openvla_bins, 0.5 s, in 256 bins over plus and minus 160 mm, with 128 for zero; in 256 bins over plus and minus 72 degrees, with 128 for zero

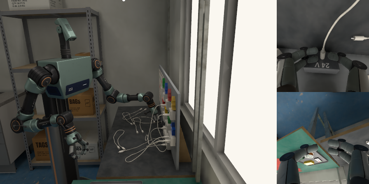R -320 364 1139, 37 92 9, 43 -26 87, 22, tips 0 -20 130, 12 19 130, -12 19 131. L 166 247 1651, 38 89 26, -4 -26 96, 23, tips 0 21 129, 12 -19 130, -12 -19 130. Base. Camera 740, -3 -96 -27

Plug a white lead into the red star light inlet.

128 128 128 128 128 128 45 128 128 128 128 128 128 128 128 128 102 114 124 127 149 135 45 128 128 128 128 128 128 128 128 128 128 128 128
